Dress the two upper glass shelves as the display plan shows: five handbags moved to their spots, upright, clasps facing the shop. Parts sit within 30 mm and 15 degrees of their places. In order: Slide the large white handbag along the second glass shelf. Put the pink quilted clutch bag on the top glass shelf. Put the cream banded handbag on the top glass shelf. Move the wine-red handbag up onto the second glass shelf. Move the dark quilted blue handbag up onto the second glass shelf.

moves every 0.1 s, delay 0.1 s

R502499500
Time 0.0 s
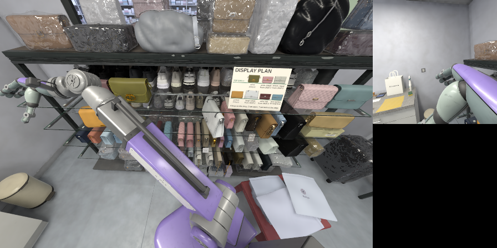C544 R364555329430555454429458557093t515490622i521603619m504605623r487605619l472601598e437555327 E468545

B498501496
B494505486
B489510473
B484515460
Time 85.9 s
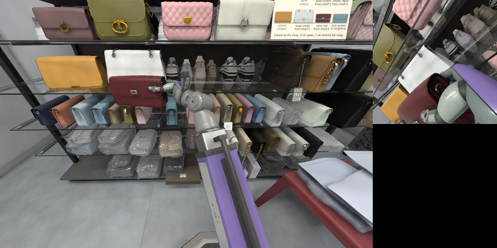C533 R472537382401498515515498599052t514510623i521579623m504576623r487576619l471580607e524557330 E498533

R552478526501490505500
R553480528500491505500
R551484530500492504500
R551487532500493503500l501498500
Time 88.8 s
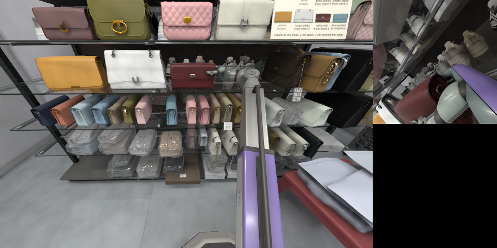C533 R528534433400502495495496600081t515500622i521597621m504595623r487595619l472596602e575550387 E498533

R522498500500500497500i500501500
R532497500500500496500
R534497498500502495500i500499500
R530498493501509495500i500499500
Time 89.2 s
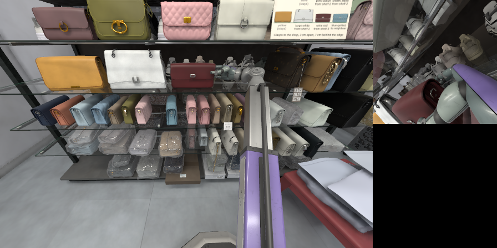C533 R537534434400506495495497600085t515497622i521598621m504597623r487598619l472597601e584547387 E498533

R522499486501515495500
R512500481500518495500
R505501479500519496500
R499502477500520497500
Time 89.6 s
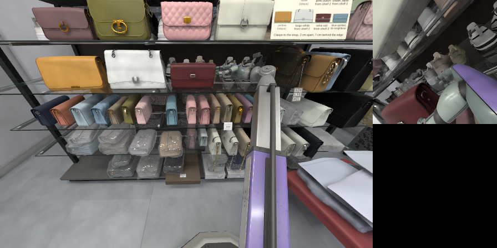C533 R545534429402513514514496599085t515497622i521597621m504597623r487598619l472597601e583546372 E498533

R496502475500520497500
R493502473500520497500
R491502473500520497500
R489503471500520497500
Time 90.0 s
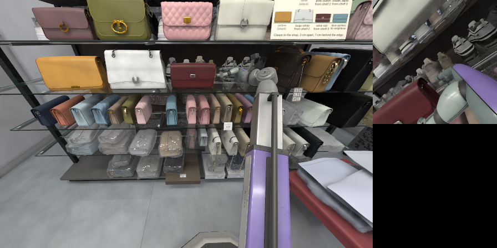C533 R544536422408516537537496593085t515497622i521597621m504597623r487598619l472597601e574547358 E498533

R486503470500520497500
R481504469500520497500
R477505468500519497500t500502500i500499500m500499500r500499500l500499500
R475506470500518498500t500501500i500500501m500500501
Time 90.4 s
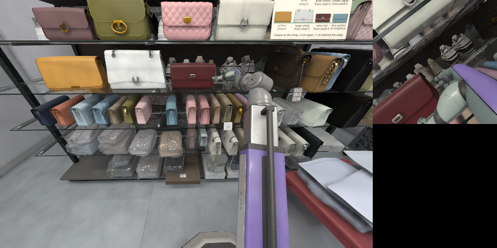C533 R538537410425520563563493577085t515497622i521597621m504597623r487598619l472597601e554550336 E498533

R473508472500517498500
R472510475499515498500m500501500l500499501
R470514477499515499500
R468518480498515500500
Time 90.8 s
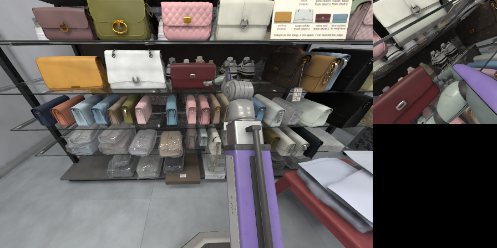C533 R530540401439522577577491563084t515498622i521597621m504597623r487597619l472596601e540553327 E498533

R466523484498515501500l500501499
R462530488498515502500
R459535492498515503500
R457540497499515504500
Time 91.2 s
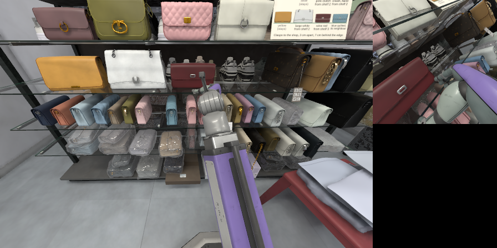C533 R518549395456523587588493546084t515498622i521597621m504598623r487597619l472596601e521560320 E498533

R456542500501514504500
R456545503502513503500
R457545504503511502500
R458545506504511502500
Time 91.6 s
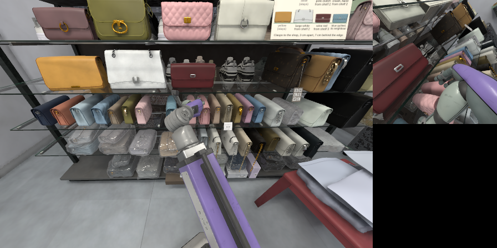C533 R501565394473520594596497528084t515498622i521597621m504598623r487597619l472596601e500573320 E498533

R460543506505510501500
R462541506505509501500
R467536505505508500500
R475527504504506500500
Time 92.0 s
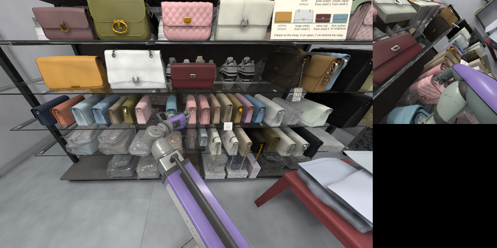C533 R486582396487513598599497514084t515498622i521597621m504598623r487597619l472596601e481589325 E498533

R484518503502504500500
R493508501
hold
R500499500500500500500
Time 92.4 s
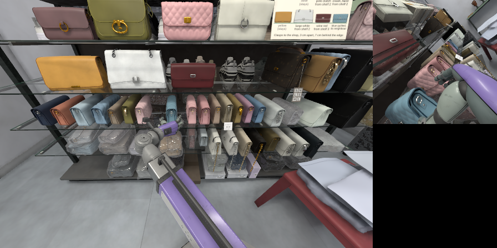C533 R479590397493508599600496507084t515498622i521597621m504598623r487597619l472596601e471597328 E498533

hold
hold
R501499509
R501500520
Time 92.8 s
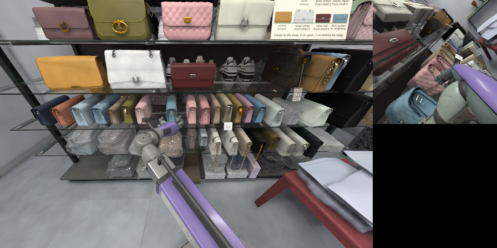C533 R478590398493508599600496507084t515498622i521597621m504598623r487597619l472596601e471597328 E498533

R500500530
R499499532500499500500t500502500i500498500m500498500r500498500l500499501
R499499529t500505500i500495501m500495500r500495500l500496502
R500499525i500497500m500495500r500495500
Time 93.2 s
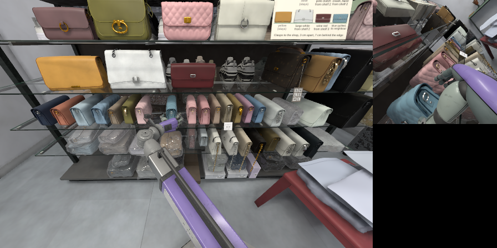C533 R478590409493509599600496508082t516499622i521595621m504597623r487596619l472596602e470597339 E498533

R499499521t499504500i500498501m500495500l500497501
R499499519i500498500
R499499518i500498501
R500499517l500499500
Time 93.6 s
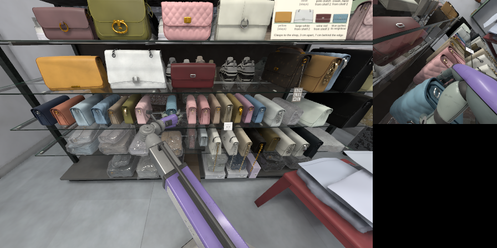C533 R477590417493509599600496508073t515504622i521592622m504591623r487592619l472592603e469596347 E498533

R500499517l500500501
R500499515
R500499510
hold
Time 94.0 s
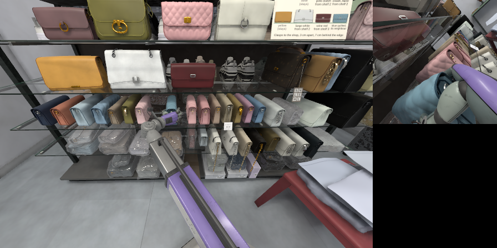C533 R477590424493509599600496508072t515504622i521591622m504591623r487592619l472592603e468596352 E498533

hold
Rt500499500i500498500m500498500r500498500
Ri500495500m500495500r500495500
Ri500494500m500495500r500495500
Ri500493500m500495500r500495500
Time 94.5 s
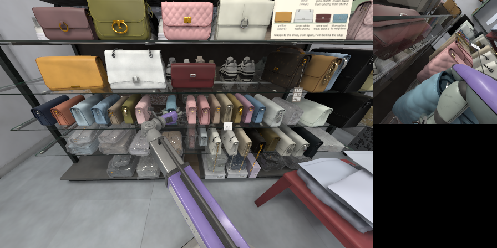C533 R477590424493509599600496508070t515503622i521587623m504588623r487589619l472592603e468596352 E498533

Rt500499500i500492500m500495500r500495500
Ri500492500m500495500r500495500
Ri500498500m500495500r500495500
Rm500495500r500495500
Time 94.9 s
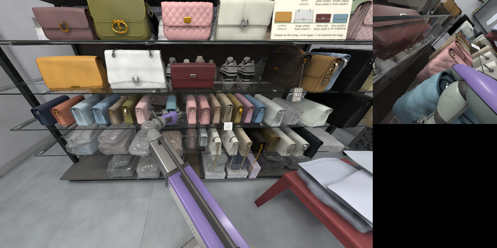C533 R477590424493509599600496508064t515502622i521581623m504582623r487583619l472592603e468596352 E498533

Rm500495500r500495500
Rm500495500r500495500
Rt500506501i500494501m500499500r500494500
Rt501523499i500486499m500495498r500498500l500499500
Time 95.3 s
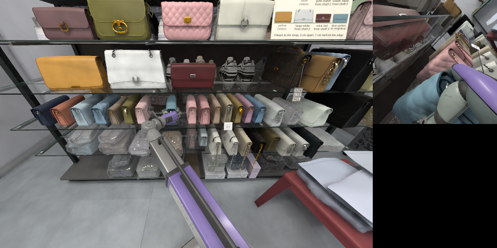C533 R477590424493509599600496508061t515503622i521581623m504578623r487578619l472592603e468596353 E498533

Rt502537494i499478497m500490497r501495499l500498501
Rt503540491i499476496m501488497r501493499l500499500
R501498499t503541489i499471495m501484497l500501500
R501493496502500501500l500499500
